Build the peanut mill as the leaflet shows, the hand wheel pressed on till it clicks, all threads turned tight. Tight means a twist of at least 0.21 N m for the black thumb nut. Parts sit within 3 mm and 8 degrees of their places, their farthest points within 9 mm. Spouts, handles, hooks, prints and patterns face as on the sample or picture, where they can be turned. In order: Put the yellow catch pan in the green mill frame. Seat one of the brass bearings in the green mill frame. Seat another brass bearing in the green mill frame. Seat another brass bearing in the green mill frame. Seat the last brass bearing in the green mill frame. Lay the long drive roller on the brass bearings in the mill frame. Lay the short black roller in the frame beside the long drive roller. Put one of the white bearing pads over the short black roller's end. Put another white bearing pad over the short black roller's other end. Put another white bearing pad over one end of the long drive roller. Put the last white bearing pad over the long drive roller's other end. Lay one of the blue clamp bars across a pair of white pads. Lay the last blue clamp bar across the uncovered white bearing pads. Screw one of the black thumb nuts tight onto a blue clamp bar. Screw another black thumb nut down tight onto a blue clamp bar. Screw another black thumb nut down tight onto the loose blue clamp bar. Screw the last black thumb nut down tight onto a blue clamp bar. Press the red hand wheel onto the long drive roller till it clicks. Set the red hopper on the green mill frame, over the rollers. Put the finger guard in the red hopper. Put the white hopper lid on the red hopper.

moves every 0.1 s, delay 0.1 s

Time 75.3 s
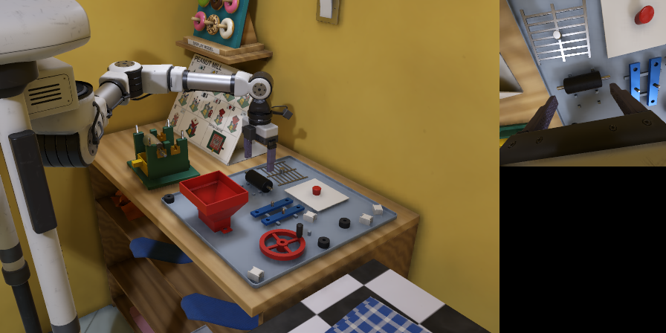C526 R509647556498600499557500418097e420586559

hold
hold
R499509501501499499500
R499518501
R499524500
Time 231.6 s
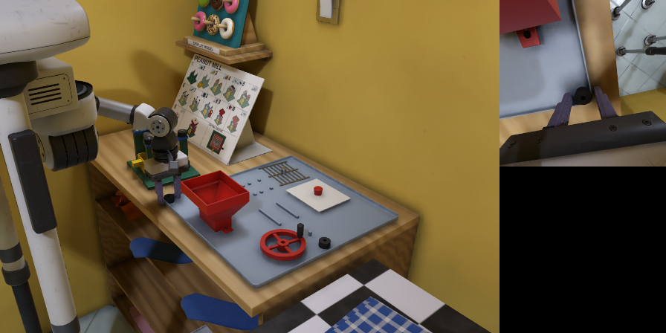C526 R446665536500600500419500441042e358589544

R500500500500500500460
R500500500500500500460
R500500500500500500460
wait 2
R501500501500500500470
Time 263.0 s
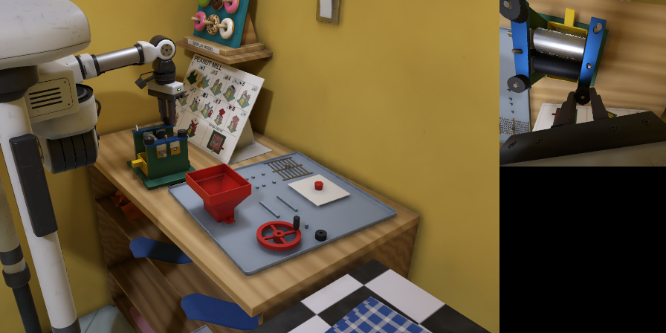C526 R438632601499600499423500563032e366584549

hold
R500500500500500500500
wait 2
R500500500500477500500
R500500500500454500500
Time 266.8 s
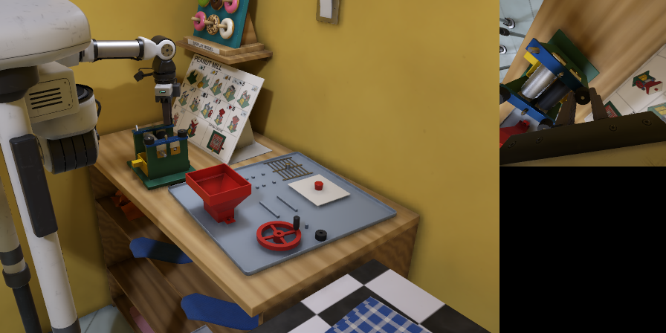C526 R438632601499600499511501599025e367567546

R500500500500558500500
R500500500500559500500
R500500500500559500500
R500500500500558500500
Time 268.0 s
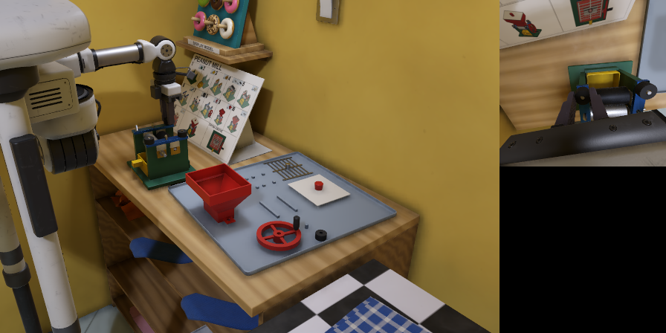C526 R438633601500600500554500416025e366578548

R499501500500559500500
R499501500500558500500
R500501500500558500500e501509502
R500501500500558501500
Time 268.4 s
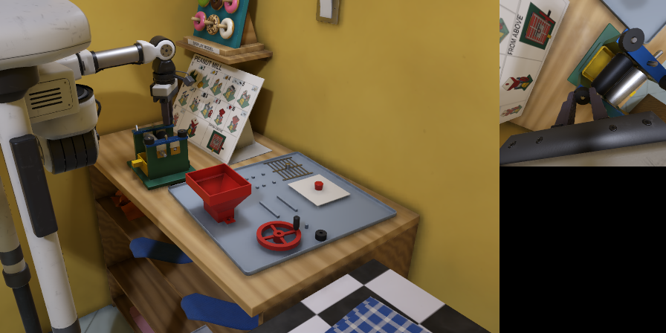C526 R438633601500600500475500403025e365580548

R499501500500558500500
R499501500500558500500
R499501500500559500500
R500501500500559500500
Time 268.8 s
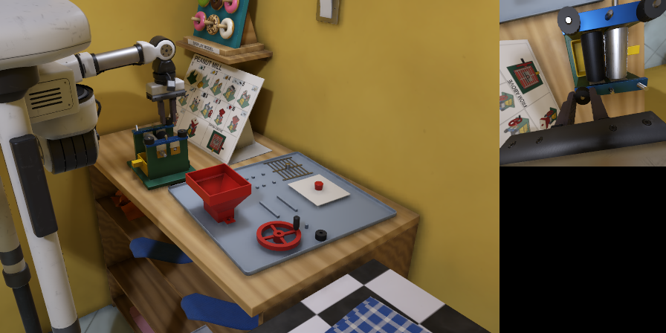C526 R438633601500600499412500452025e365583548

R500501500500558500500
R500501500500558500510
R500501500500558500500
R500501500500555500500
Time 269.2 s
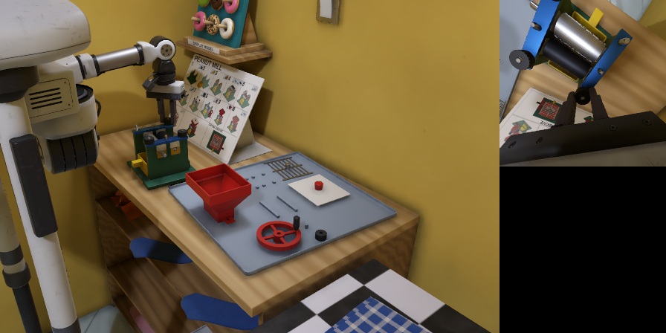C526 R438633600500600499405500532025e366584549

R500501500500536500500
hold
hold
R500499500501500500500
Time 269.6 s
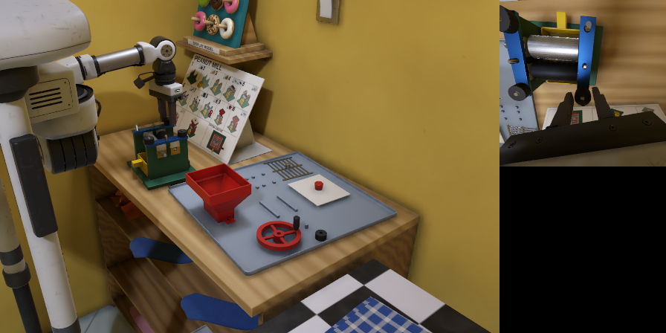C526 R438633601499600499426500568035e366585549

hold
R500500500500500500500
hold
hold
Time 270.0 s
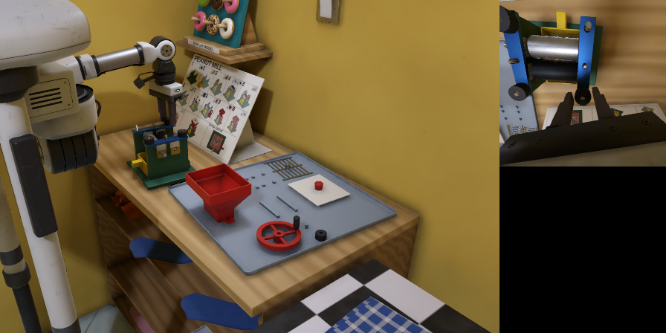C526 R438633601499600499426500568035e366585549

R500500500500477500500
R500500500500454500500
R500500500500443500500e500500500
R500500500500442500500
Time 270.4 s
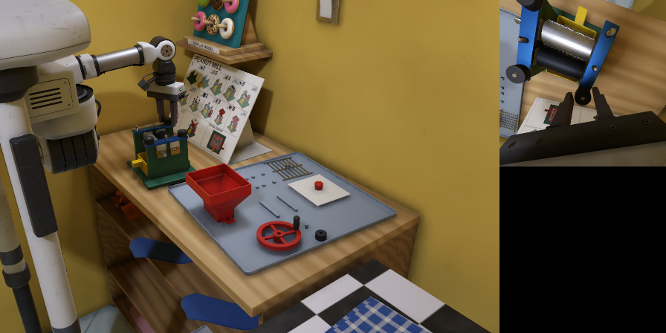C526 R438633600499600499406500533035e366584549

R500500500500442500500
R500500500500442500500
R500500500500442500500
R500500500500441500500
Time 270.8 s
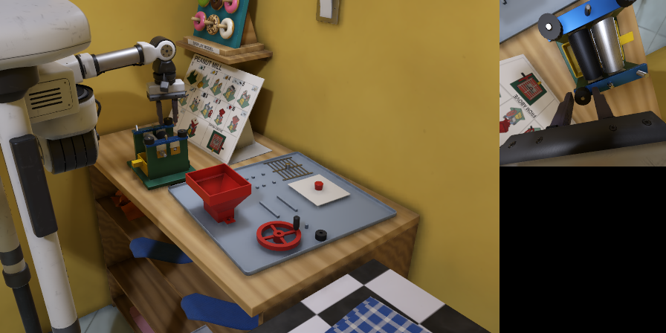C526 R438633600500600499411499454035e366584548

R500500500500441500500
R500500500500442500500
R500500500500442500500
R500499501500442500500
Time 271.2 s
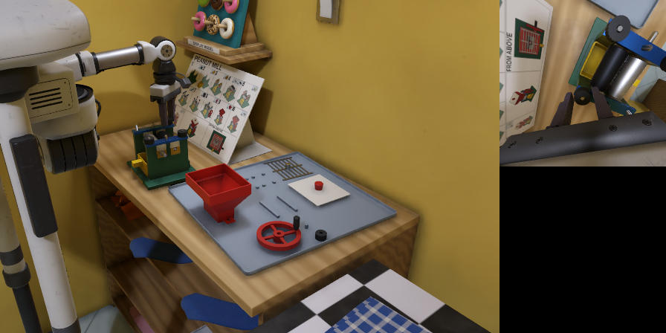C526 R438633600499600499473499404035e366581548

R500499500500442500500
R500500500500442500500
R500501500500442500500e499497499
R500500500500441500500
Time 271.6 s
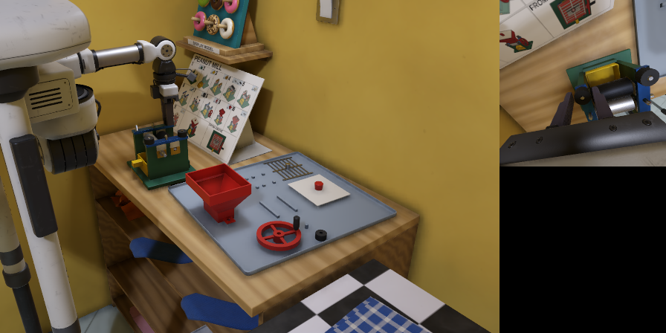C526 R438633601499600499552499415035e366579548

R500500500500441500500
R500500500500442500500
R500500500500442500500
R500500500500442500500
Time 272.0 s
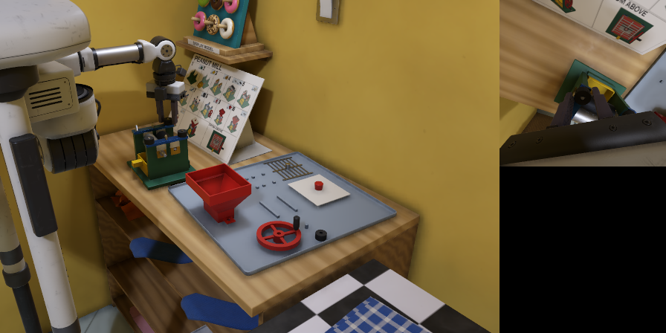C526 R438633601500600499598500480035e366576547

R500500500500442500500
R500500500500442500500
R500500500500442500500e501494499
R500500500500442500500
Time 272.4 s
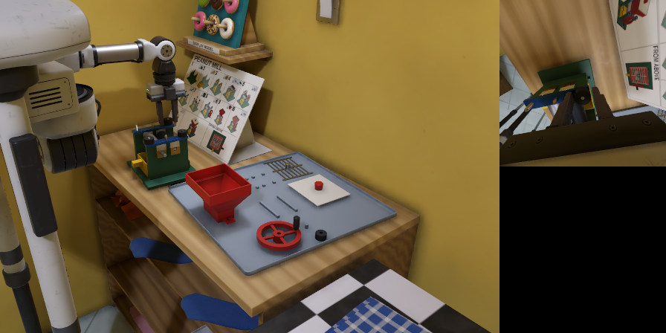C526 R438633601500600499581501558035e366573547

R500500500500442500500
R500499500500441500483
R500499500500441500500
R500500500500445500500
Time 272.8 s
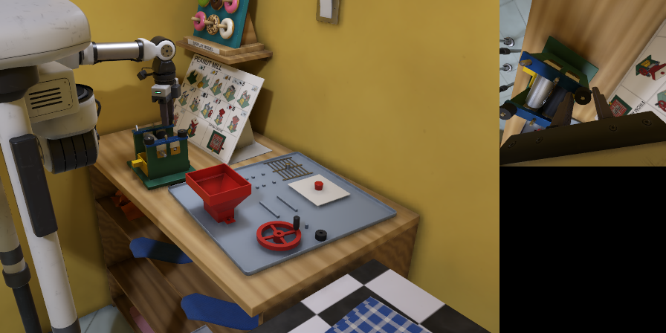C526 R438633601500600500512501599035e367569546

R500500500499465500500
R500500500500490500500
R500500500500520500500
R500500500500544500500
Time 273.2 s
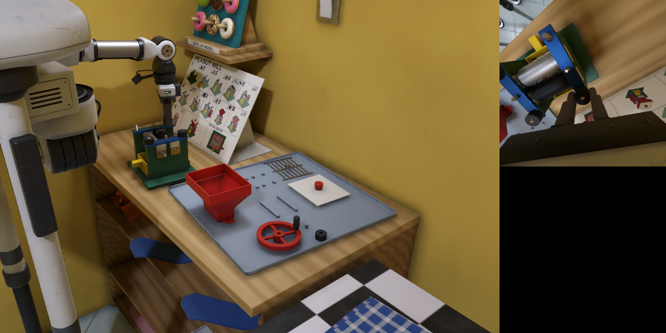C526 R438633601500600499476500597025e367566546

R500500500500556500500
R500500500500558500504e496515502
R500500500500558500500
R500500500500558500500
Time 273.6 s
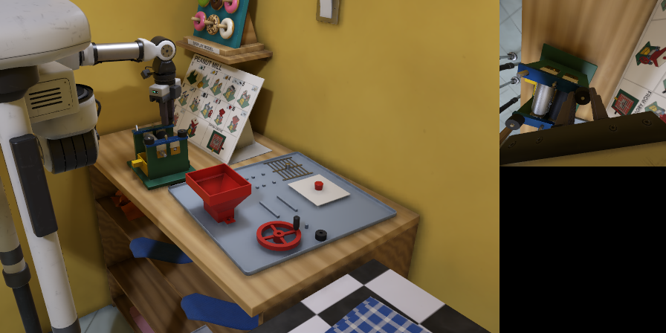C526 R438633601500600499550501587025e367570546

R500500500500559500500
R500500500500559500500
R500500500500558500500
R500500500500558500500
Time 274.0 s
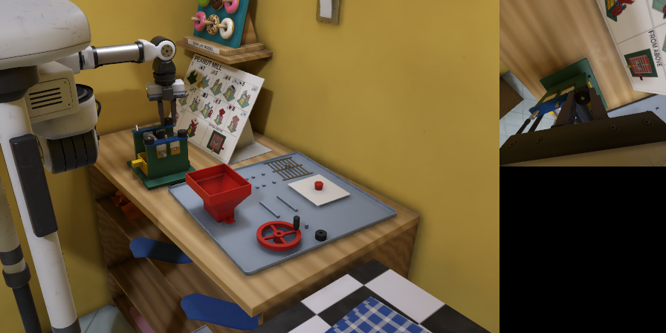C526 R438633601499600499597501522025e366574547

R500500500500558500500
R500500500500558500500
R500500500500559500500
R500500500500559500500
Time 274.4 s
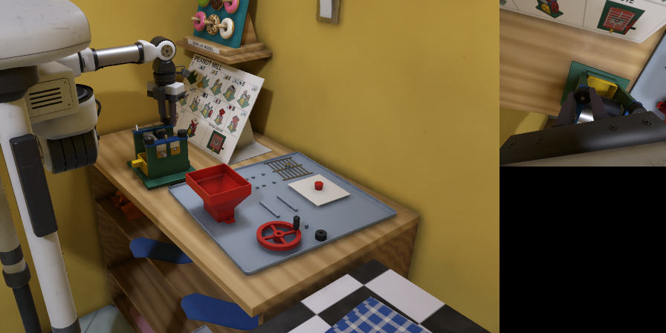C526 R438633601499600499583500445025e366577548

R500500500500558500500
R500500500500558500500
R500500500500558500500
R500500500500559500500
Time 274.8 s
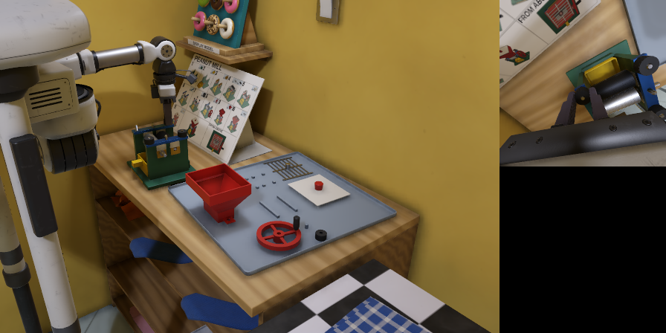C526 R438633601499600499516499401025e366580548

R500500500500559500500e501509502
R500500500500558500500
R500500500500558500500
R500500500500558500500
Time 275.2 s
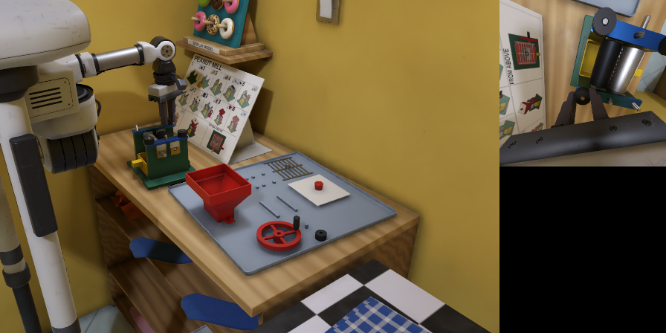C526 R438633601499600499439499421025e366583548

R500500500500559500500
R500500500500559500500
R500500500500558500500
R500500500500558500510
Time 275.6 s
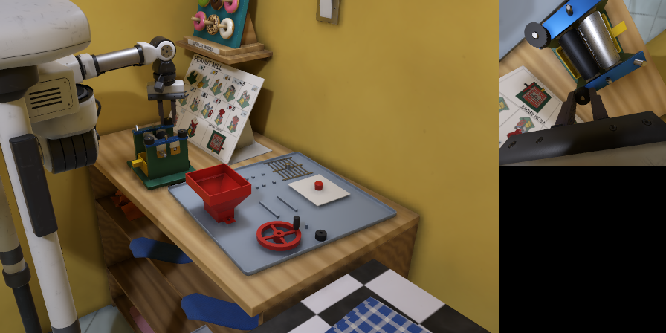C526 R438633601499600499400499492025e366584548

R500500500500558500500
R500500500500555500500
R500500500500536500500
hold
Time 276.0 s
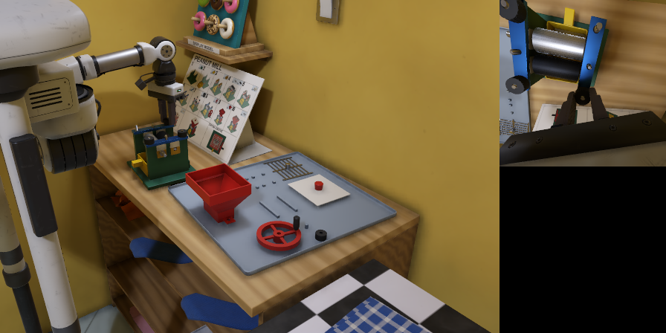C526 R438633601500600499423500564030e366585549

hold
R500500500500500500500
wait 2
R500500500500478500500
R500500500500456500500
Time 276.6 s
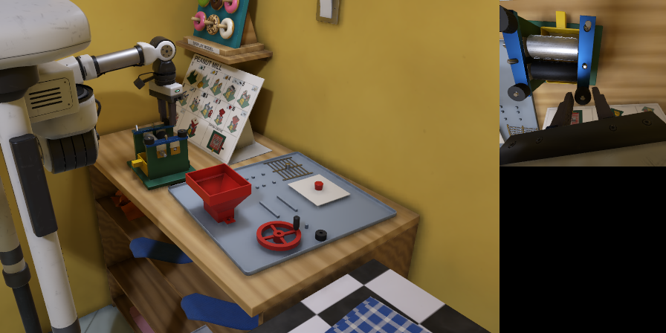C526 R438633601500600499425500567035e366585549

R500500500500444500500e500500500
R500500500500443500500
R500500500500443500500
R500500500500444500500
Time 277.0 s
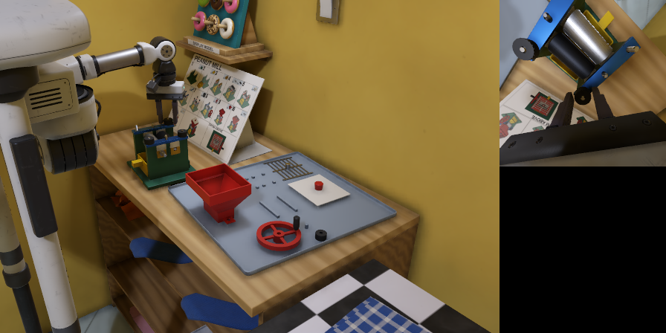C526 R438633601499600499400499495035e366585549

R500500500500444500500
R500500500500443500500
R500500500500443500500
R500500500500443500500
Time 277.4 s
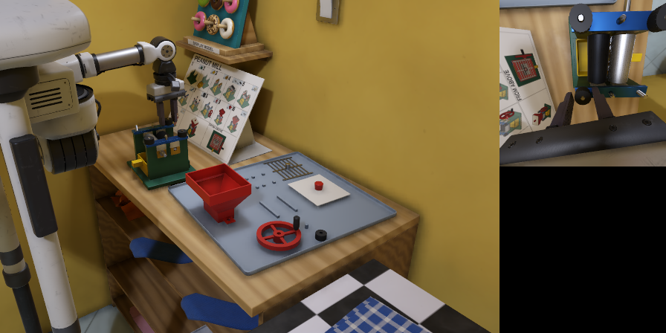C526 R438633601499600499433499425035e366583548

R500500500500444500500
R500500500500444500500
R500500500500444500500
R499500500500443500500e499498499
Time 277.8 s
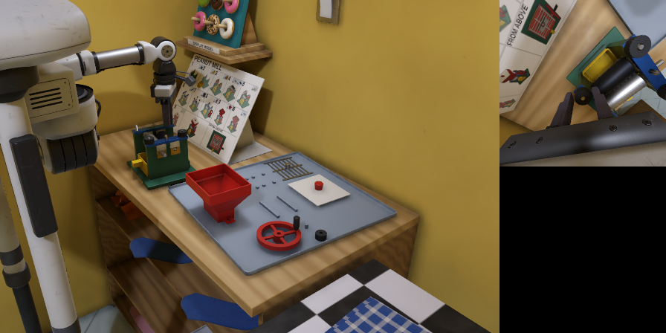C526 R438633601499600499506499400035e366580548

R499500500500443500500
R500500500500443500500
R500500500500444500500
R500500500501444500500
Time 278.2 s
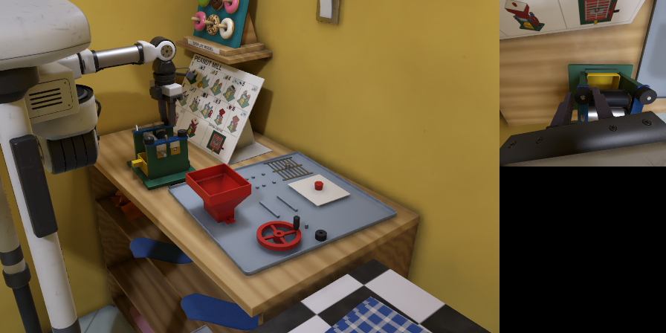C526 R438633601499600499576500435035e366579548

R500500500500444500500
R500500500500443500500
R500500500500443500500
R500500500500443500500
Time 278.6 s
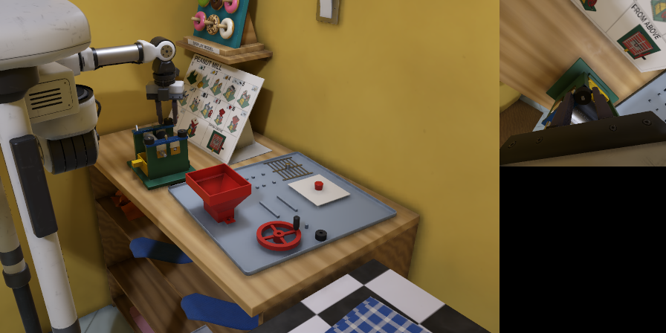C526 R438633601500600499600501509035e366576547

R500500500500444500500e500495499
R500500500500444500482
R500500500500444500500
R500499500500447500500
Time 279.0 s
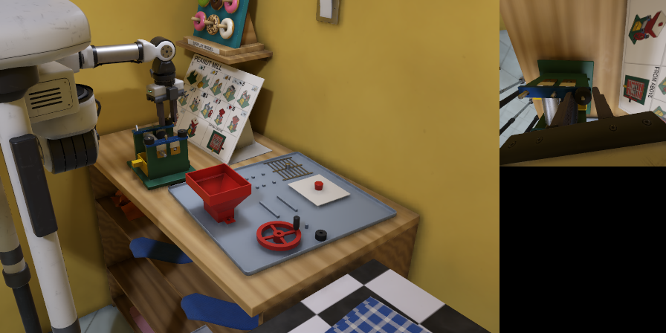C526 R438633601500600499563501577035e366573547

R500499500500465500500
R500500500500489500500
R500500500500520500500
R500500500500545500500
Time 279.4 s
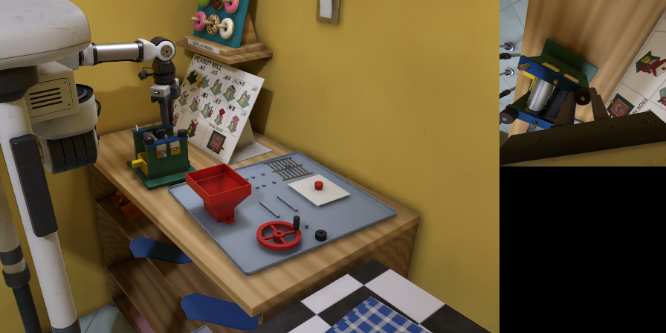C526 R438633601500600500531500595026e366570546

R500500500500557500500
R500500500500558500500
R500500499500558500500
R500500499500559500500
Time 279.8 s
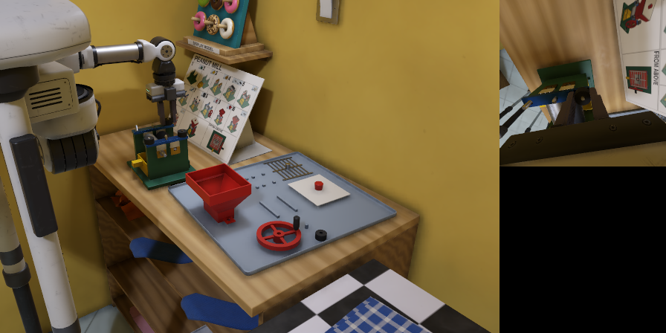C526 R438633601500600499589500546026e366573547

R500500499500559500500
R500500499500559500500e498511501
R500500499500559500500
R500500499500559500500
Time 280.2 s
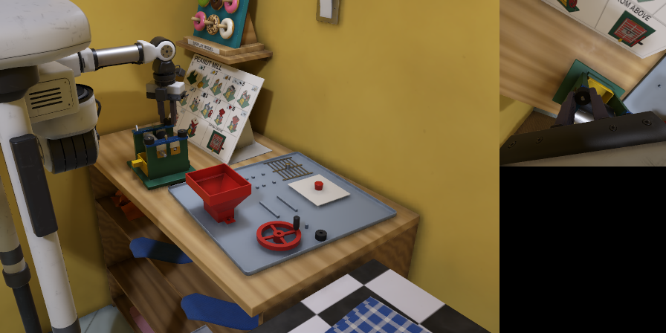C526 R438633601500600499594500466026e366577547

R500500499500559500500
R499500499500559500500
R499500499500559500500
R499500500500558500500
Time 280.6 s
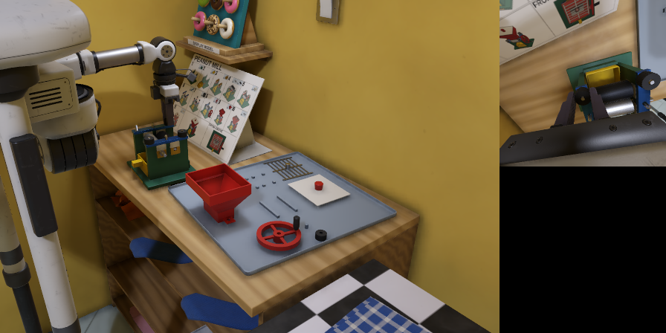C526 R438633601500600499538499408026e366580548

R499500500500558500500
R499500500500559500500
R499500500500559500500
R499500500500559500500
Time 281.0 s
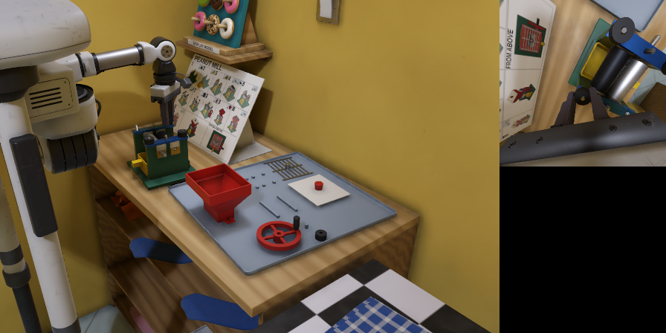C526 R438633601500600499458499409026e366582548

R500500500500559500500
R500500499500555500500
R500500499500537500500
hold
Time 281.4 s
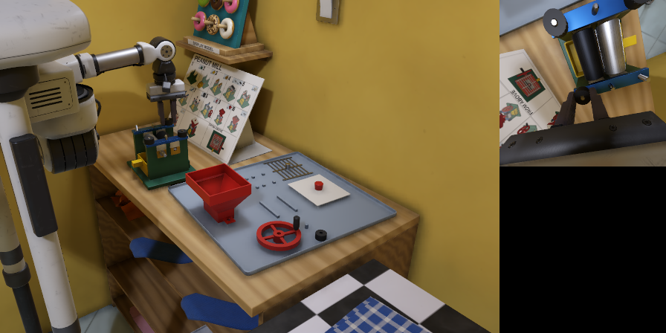C526 R438633601500600499407500463026e365583548

hold
hold
R500500500500502500513
hold
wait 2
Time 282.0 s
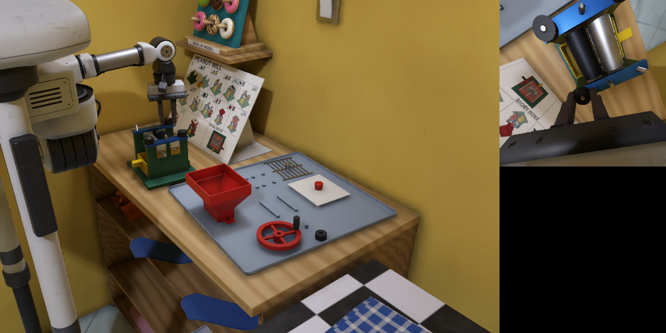C526 R438633601500600499405500469026e365583548

hold
hold
R500494500
R500483500
